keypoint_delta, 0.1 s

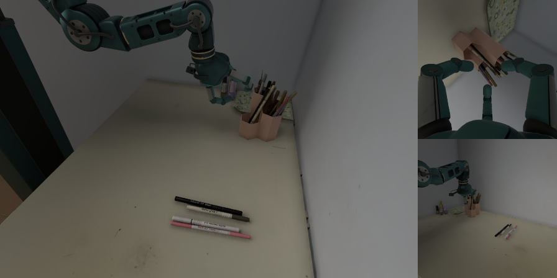R 100 309 604, 70 65 30, 59 -76 26, 57, tips 0 -36 143, 32 18 144, -32 18 144. Camera 479, 3 64 77, 100 -5 0

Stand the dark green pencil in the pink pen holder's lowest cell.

R472480487484511493497511498t500498502i502501502m498501502
